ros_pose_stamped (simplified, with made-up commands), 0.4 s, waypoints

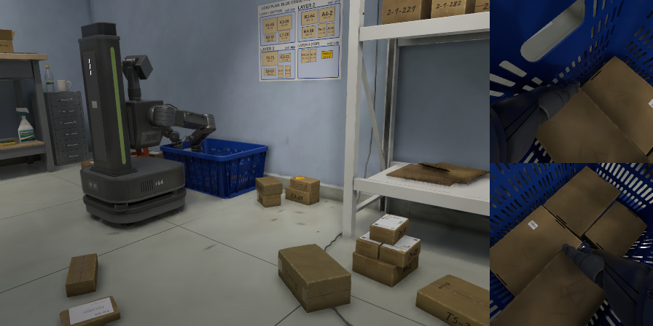R 537 116 134, 14 71 -69, 15 -70 -70, 29, tips 58 74 73, 27 110 92, 4 122 94, -18 114 89, -39 94 79. L 543 212 134, 10 -72 -68, -19 -69 70, 28, tips 57 -74 72, 26 -108 93, 5 -121 94, -18 -114 89, -39 -94 80. Base. Camera -998 -1664 673, 73 65 -22, 66 -75 -3
right_pose: {position: {x: 0.5374, y: 0.1156, z: 0.1340}, orientation: {x: -0.917, y: -0.040, z: -0.094, w: 0.384}}
right_gripper: {position: 0.0291}
right_thumb: {thumb_x: 0.0581, thumb_y: 0.0739, thumb_z: 0.0726}
right_index: {index_x: 0.0275, index_y: 0.1095, index_z: 0.0917}
right_middle: {middle_x: 0.0043, middle_y: 0.1216, middle_z: 0.0935}
right_ring: {ring_x: -0.0183, ring_y: 0.1140, ring_z: 0.0891}
right_little: {little_x: -0.0386, little_y: 0.0942, little_z: 0.0793}
left_pose: {position: {x: 0.5429, y: 0.2119, z: 0.1338}, orientation: {x: 0.915, y: -0.069, z: 0.085, w: 0.388}}
left_gripper: {position: 0.0279}
left_thumb: {thumb_x: 0.0570, thumb_y: -0.0742, thumb_z: 0.0724}
left_index: {index_x: 0.0261, index_y: -0.1082, index_z: 0.0932}
left_middle: {middle_x: 0.0046, middle_y: -0.1212, middle_z: 0.0936}
left_ring: {ring_x: -0.0178, ring_y: -0.1144, ring_z: 0.0892}
left_little: {little_x: -0.0390, little_y: -0.0936, little_z: 0.0804}
base: {forward: 0.0000, left: 0.0000, turn_left: 0.000}

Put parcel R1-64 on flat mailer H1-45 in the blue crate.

right_pose: {position: {x: 0.5359, y: 0.1074, z: 0.2918}, orientation: {x: -0.917, y: -0.040, z: -0.094, w: 0.386}}
right_gripper: {position: 0.0309}
right_thumb: {thumb_x: 0.0582, thumb_y: 0.0740, thumb_z: 0.0725}
right_index: {index_x: 0.0275, index_y: 0.1135, index_z: 0.0887}
right_middle: {middle_x: 0.0043, middle_y: 0.1219, middle_z: 0.0933}
right_ring: {ring_x: -0.0185, ring_y: 0.1140, ring_z: 0.0888}
right_little: {little_x: -0.0388, little_y: 0.0958, little_z: 0.0777}
left_pose: {position: {x: 0.5409, y: 0.2059, z: 0.2922}, orientation: {x: 0.914, y: -0.068, z: 0.085, w: 0.391}}
left_gripper: {position: 0.0306}
left_thumb: {thumb_x: 0.0572, thumb_y: -0.0741, thumb_z: 0.0724}
left_index: {index_x: 0.0271, index_y: -0.1132, index_z: 0.0884}
left_middle: {middle_x: 0.0046, middle_y: -0.1215, middle_z: 0.0933}
left_ring: {ring_x: -0.0178, ring_y: -0.1147, ring_z: 0.0889}
left_little: {little_x: -0.0390, little_y: -0.0956, little_z: 0.0784}
base: {forward: -0.0001, left: 0.0001, turn_left: 0.000}
